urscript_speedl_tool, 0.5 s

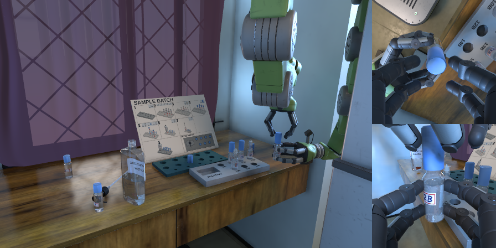R 367 356 934, -99 0 -15, -15 0 99, 20, tips 19 -18 147, 18 19 146, -18 18 146, -18 -18 146. L 373 279 949, 0 100 0, -88 0 48, 34, tips 19 25 146, 18 -25 146, -18 -25 146, -18 25 147. Base. Camera 1206, 0 25 97, 100 -1 0

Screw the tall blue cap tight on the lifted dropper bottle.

speedl(in_tool([0.000, 0.000, 0.000, 0.00, 0.00, 0.00]), a=5) # right
rq_move(244) # right
set_thumb([0.000, 0.000, 0.000]) # right
set_index([0.000, 0.000, 0.000]) # right
set_middle([0.000, 0.000, 0.000]) # right
set_ring([0.000, 0.000, 0.000]) # right
speedl(in_tool([0.013, 0.031, 0.000, 0.00, 0.00, -1.87]), a=5) # left
rq_move(185) # left
set_thumb([0.000, 0.000, 0.000]) # left
set_index([0.000, 0.000, 0.000]) # left
set_middle([0.000, 0.000, 0.000]) # left
set_ring([0.000, 0.000, 0.000]) # left
set_base([0.000, 0.000, 0.000])
